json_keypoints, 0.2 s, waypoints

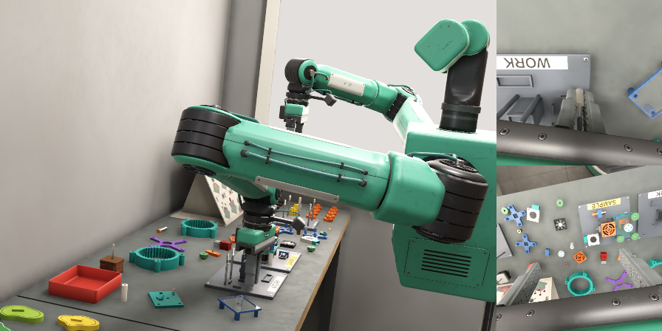R 442 -373 291, 0 0 -100, 0 100 0, 110. L 436 -10 31, 0 1 -100, 18 98 1, 11. Base. Camera 156 1282 493, 23 -96 -15, -96 -25 10
{"right": {"points": [441.9, -373.6, 411.3, 441.6, -438.4, 291.2, 441.6, -308.4, 291.5]}, "left": {"points": [436.7, -11.0, 151.1, 439.1, 5.3, 31.3, 433.6, -25.4, 31.0]}, "base": [0.0, 0.0, 0.000]}

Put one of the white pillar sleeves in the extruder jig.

{"right": {"points": [442.2, -372.9, 411.4, 442.1, -437.8, 291.3, 442.1, -307.8, 291.4]}, "left": {"points": [436.3, -10.7, 151.4, 439.1, 6.9, 31.5, 433.3, -26.9, 31.3]}, "base": [0.1, 0.4, 0.000]}
